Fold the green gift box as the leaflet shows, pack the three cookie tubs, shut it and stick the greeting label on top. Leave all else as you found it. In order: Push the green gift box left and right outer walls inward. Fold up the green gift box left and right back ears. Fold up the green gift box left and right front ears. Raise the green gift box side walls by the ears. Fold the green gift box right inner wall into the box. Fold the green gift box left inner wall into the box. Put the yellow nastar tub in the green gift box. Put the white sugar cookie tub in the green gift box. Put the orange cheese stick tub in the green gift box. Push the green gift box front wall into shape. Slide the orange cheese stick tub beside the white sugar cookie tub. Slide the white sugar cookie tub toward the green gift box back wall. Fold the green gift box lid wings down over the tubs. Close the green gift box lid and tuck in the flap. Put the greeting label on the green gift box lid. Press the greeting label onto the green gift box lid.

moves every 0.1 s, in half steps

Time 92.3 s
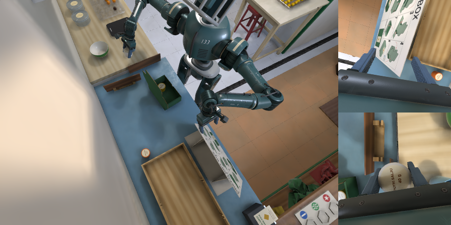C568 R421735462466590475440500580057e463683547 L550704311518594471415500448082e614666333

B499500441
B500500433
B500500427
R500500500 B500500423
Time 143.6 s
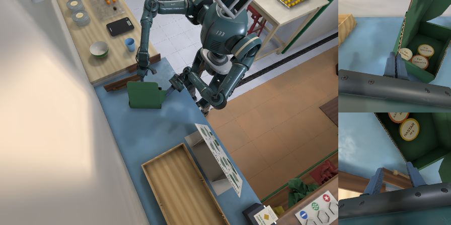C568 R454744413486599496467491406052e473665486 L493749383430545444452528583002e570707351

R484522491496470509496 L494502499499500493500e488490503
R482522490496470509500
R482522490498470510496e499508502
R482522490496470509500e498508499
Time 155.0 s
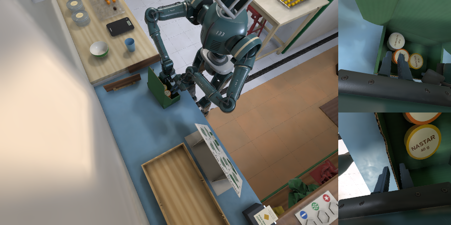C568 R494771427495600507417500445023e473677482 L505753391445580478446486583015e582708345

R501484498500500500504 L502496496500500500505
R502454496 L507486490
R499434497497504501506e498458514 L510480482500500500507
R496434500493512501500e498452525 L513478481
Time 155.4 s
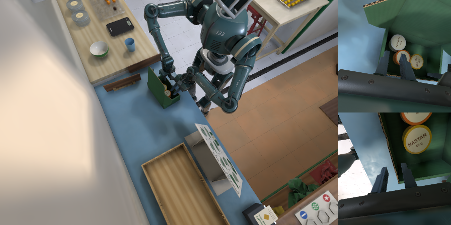C568 R495762427495600506416499446031e472672484 L506750388445580478446486583025e584706344

R489446504483524504503e493460545 L511478481500500500504
R485458509474534504500 L511480481
R482464512470540504500 L511478481500500500505
R481468513468544503500 L510478482
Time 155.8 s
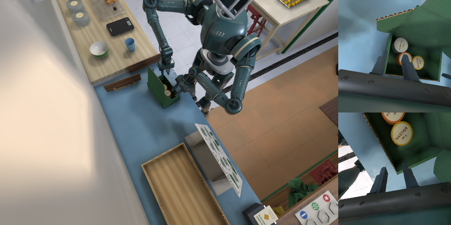C568 R491753429492599489405489470034e471666495 L508745384445580478446486583034e588704341

R479468513468544503505 L509478480500500500505e517478490
R477468512467544505500 L505480478e514478493
R479470508467544505500 L502480477496502500504
R479474504468544503500 L499482478492508503500
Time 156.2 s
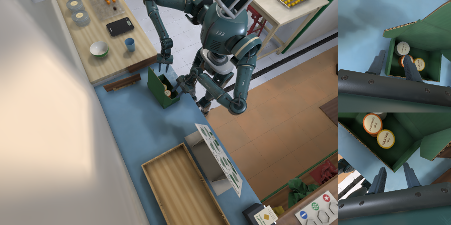C568 R487746431483594470402483504039e470665509 L509741380444580477447487584043e592700339

R477478498470544504504 L497484477489514504500
R476482496469544506500 L493486475487518505500
R477484492467544505500 L489486475487520505505
R475484493467544505500 L486488477487520505500
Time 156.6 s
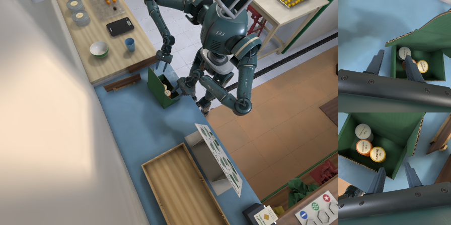C568 R482742430468585457409485538043e470669517 L508738375438576478459493591048e597697337

R475482491467542505505 L486490477487520505500
R475484491467542505500e498526505 L486490477485520504500
R475484491468544503500 L491492481489514504500
R475484491468544503500 L495496491495506502500
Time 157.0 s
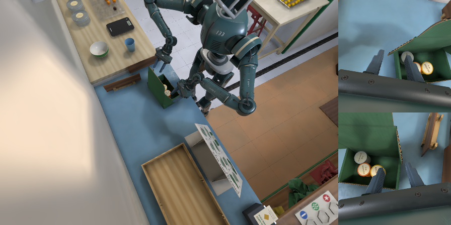C568 R477739429451573451426495567048e469675518 L505736371434572479470500595048e601695336

R480486491474534504500 L499500497499502502503
R491494496486518503500
R496498498496506500503 L502500501500500500500
R500500500500500500500
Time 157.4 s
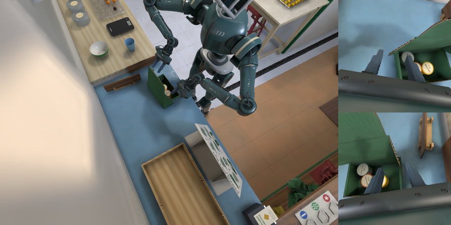C568 R475737428445568451434501575051e469679517 L505736371433572479470500595051e601695336

hold
hold
hold
R492512488 L491510500
R484524476500498500500 L482520501501498498500
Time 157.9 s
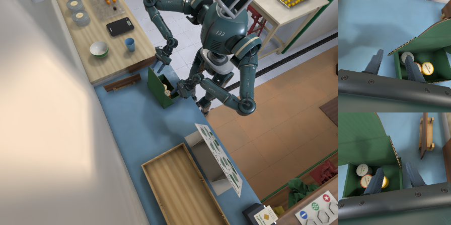C568 R474739426445568451434500575051e469680516 L504737371433572479470500595051e601695336

R481532468 L474530500501496498500
R481530470e498506469 L471530496500494500500
R487524475e498506471 L473528497500494500500e473512508
R494514478500504500495 L477524498500496500500
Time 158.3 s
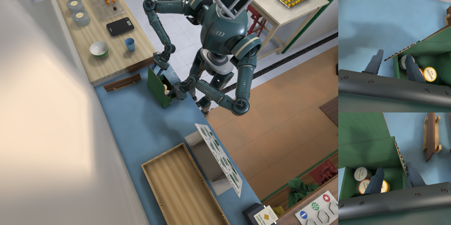C568 R470744420445568451434500575051e469682511 L498743370435572477467500594051e595699338

R505508483500506500500 L482516501500496500500
R511504485500508500485 L489512504500494500500
R506500492500512500500 L497504507500492500500
R498500499500514500483 L501502512500492500500
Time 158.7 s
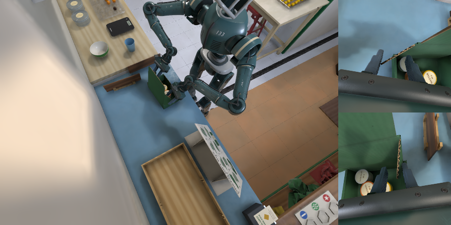C568 R471745418442568455439500580028e469684505 L497745371436572474462500593051e591700339

R493500506500512500500 L504502515500492500500
R492500509500510500485 L505502519499492502500
R490500513 L506502522500492500500
R493500512500502500494 L503502523502494501500
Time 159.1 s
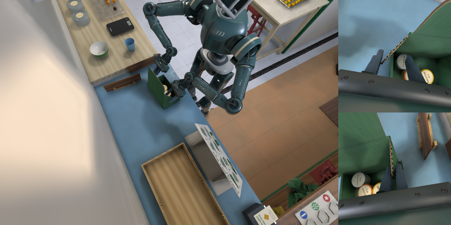C568 R469745420439568459445500583005e469684504 L498746375438572470457500590051e588702341

R493500510 L502502525
R498500505500498500495 L501502529
R498500504 L497502531
L494502533500500500497
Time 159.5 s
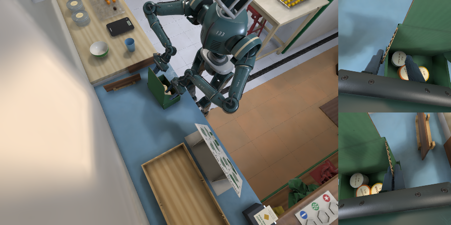C568 R469745422439568459444500583002e469684506 L498746381437572470456500590051e585704343

L491502531500496500500
L490502524500492500487
L493500512500486500500e469504515
L497500501500484500481e478500510
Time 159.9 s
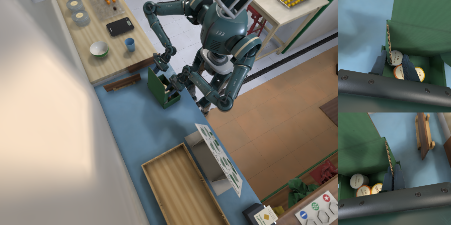C568 R469745422439568459444500583002e469684507 L496746384440572465450500586031e579706346

L502500490500486500500
L506500487500490500482
L509502484500494500500
L508500486502498501487
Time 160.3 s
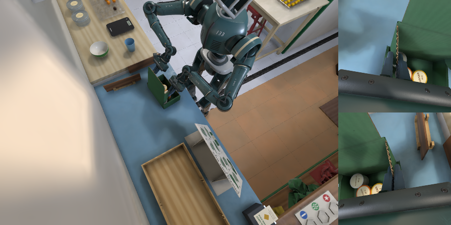C568 R468745422439568459445500584002e469684507 L498746381443572460443501582006e578706346

L506500492
L502500501
R506500496499496502500 L503502503499504502500
R509504500495496507500 L504504506495504507500
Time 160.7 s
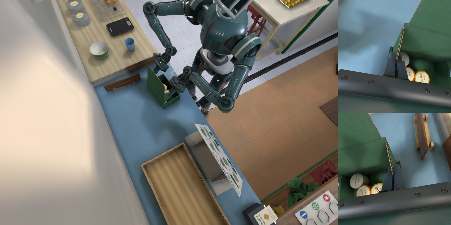C568 R468745422438567459445500584002e469684507 L499746380442571460443500582002e580706345

R514512504490496518500 L510512511491502516500
R521518507484498526500e502536490 L515518515485502524500
R525522509481498529500e505542485 L519524517481502529500
R523526508480498531500e508550482 L519526517481504529500
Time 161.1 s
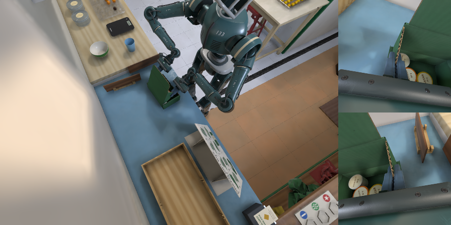C568 R472749424427549452445500584002e469691505 L502750382431553451443500582002e582712347

R521528507480496531500 L517528516481504529500
R521532507481496529500e516564488 L515530515481504529500
R519534506481498529500e521574496 L513532515482504527500
R517534505483498528500e528578501 L510532513482504525500
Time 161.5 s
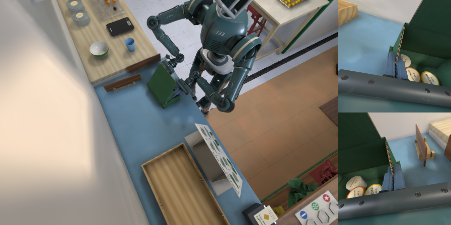C568 R475754426418522446445501584002e473705503 L505756384421528445443500582002e585720351

R514530502489496521500e526564509 L507528514487504520500
R511526500492496514500e523550512 L504524511492504514500
R509520500498498505500e514528508 L502516510496504505500
Re505510504
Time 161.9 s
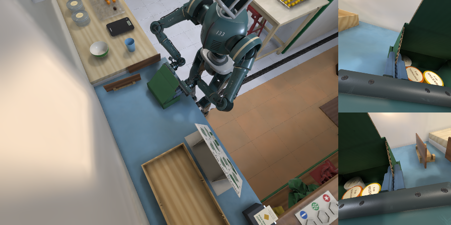C568 R476757427417508445445501584002e477716505 L506759384419514443443500582002e585725354

hold
hold
L499506508502504495515
hold
hold
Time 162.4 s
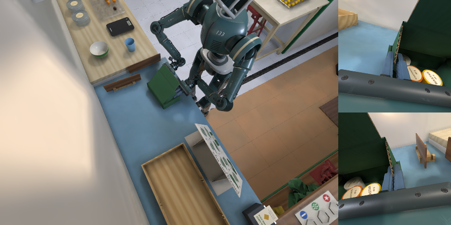C568 R476757427417508445445501584002e478716505 L506759386418515444443500582013e584725354

hold
L506500501
L516498503
L532496512e508502497
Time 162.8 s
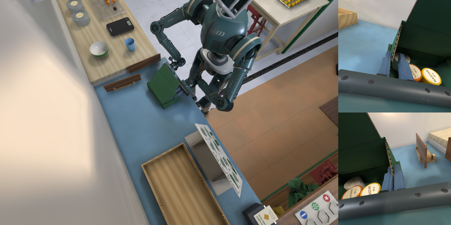C568 R476757427417508445445501584002e478716505 L507759386418516445444500583017e585725354

L548492525e508506501
L556488531e522518505
L561488529e544530509
L559490506e565526500
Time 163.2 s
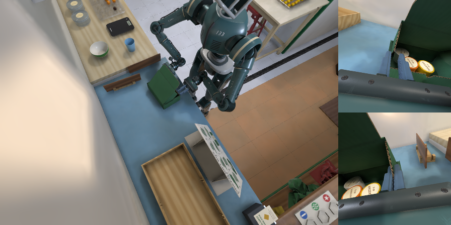C568 R476757427417508445445501583002e478716505 L518757392418517445445500583017e590728355

L553488473e572500481
L538490462e554482476
L519496478
hold
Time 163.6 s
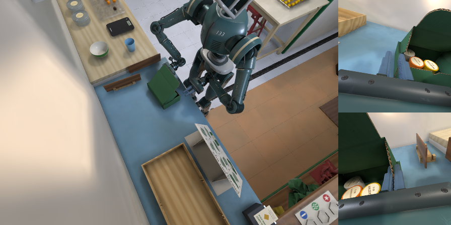C568 R476757427417508445445501583002e478716505 L527755387418517445444500583017e601727351

R503510499
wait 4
L498502499
hold
hold
hold
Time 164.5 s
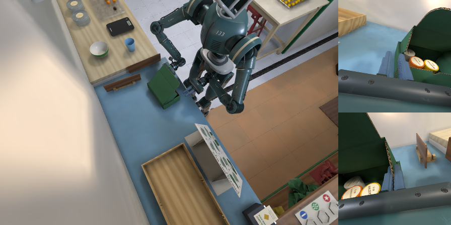C568 R476757427417508445445501583002e478716505 L526755387418516445444500583017e601727351

L489494480499510488505
L479488463497520477509
L476482455495526472500
L477484457495526472505
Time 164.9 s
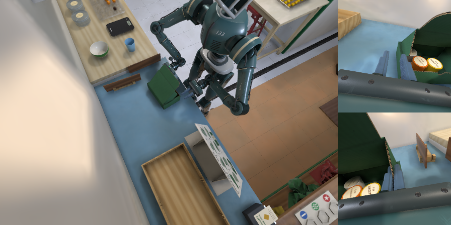C568 R476757427417508445445501583002e478716505 L523753381415526454455508589026e605717344

L477486457495526472500
L478486455496524470505e528416466
L478484455496526470500
L475484456496526470507
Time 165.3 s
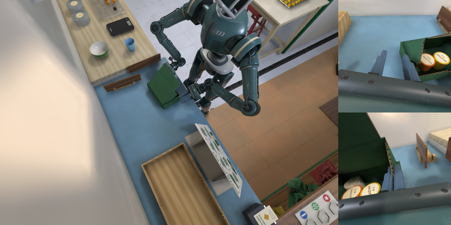C568 R476757427417508445445501583002e478716505 L519750372415543469474519595036e612700337

L475484458495524472500
L475478463495524472519
L474474469495524472500
L470468474497524472529
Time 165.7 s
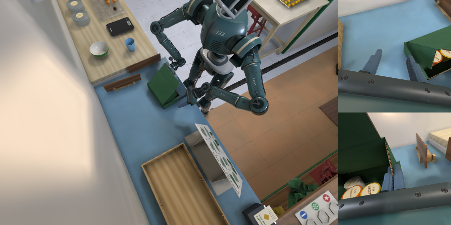C568 R476757427417508445445501583002e478716504 L514745365421559481496525597061e615687335

L468466477497522472500
L469464480497522472530
L470464485497522472500e462430503
L470466489497522472520e456426507
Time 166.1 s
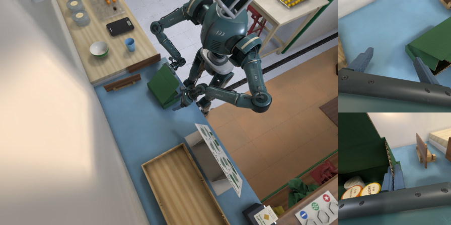C568 R476757427417508445445501583002e478716505 L507737361432572492516526595097e609674334

L471470501495524472500e449434511
L477476514495524472500
L480484531495524472500
L483488543495524472500
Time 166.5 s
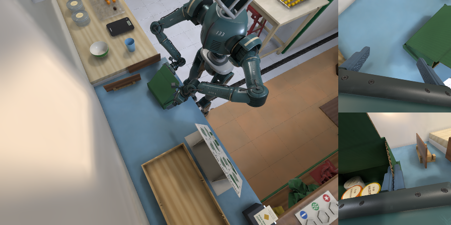C568 R476757427417508445445500583002e478716505 L502732363446584499537524590108e598663337

L485492550496524470500
L486492553496524470500
L486492553496526470500
L486494553495526472500
